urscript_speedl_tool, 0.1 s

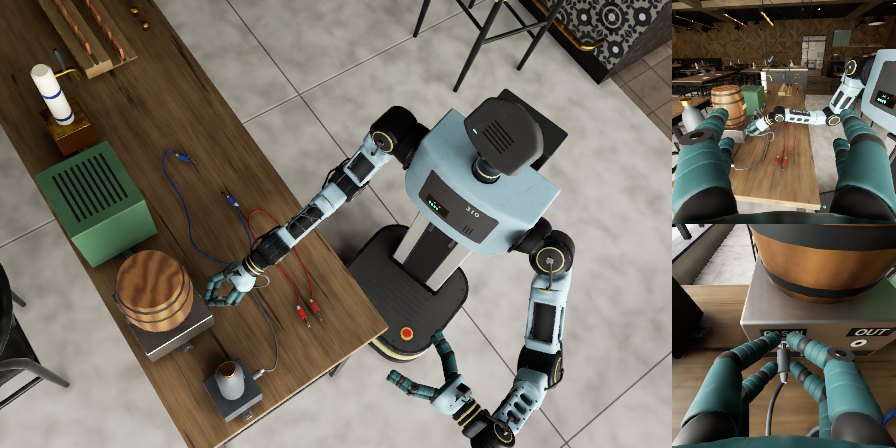R -140 1614 463, -69 55 -47, -57 0 82, 4, tips 19 -10 131, 19 10 131, -19 13 132, -19 -13 132. L 321 1277 251, -65 7 75, 76 2 65, 112, tips 19 66 131, 19 -66 131, -19 -66 131, -19 66 131. Base. Camera 1683, 11 91 39, 99 -12 0

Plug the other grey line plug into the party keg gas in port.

speedl(in_tool([0.002, -0.001, 0.008, -0.02, 0.60, 0.05]), a=5) # right
rq_move(243) # right
set_thumb([0.000, 0.000, 0.000]) # right
set_index([0.000, 0.000, 0.000]) # right
set_middle([0.000, 0.000, 0.000]) # right
set_ring([0.000, 0.000, 0.000]) # right
speedl(in_tool([-0.002, -0.005, 0.000, 0.00, 0.00, 0.00]), a=5) # left
rq_move(0) # left
set_thumb([0.000, 0.000, 0.000]) # left
set_index([0.000, 0.000, 0.000]) # left
set_middle([0.000, 0.000, 0.000]) # left
set_ring([0.000, 0.000, 0.000]) # left
set_base([0.000, 0.000, 0.00])
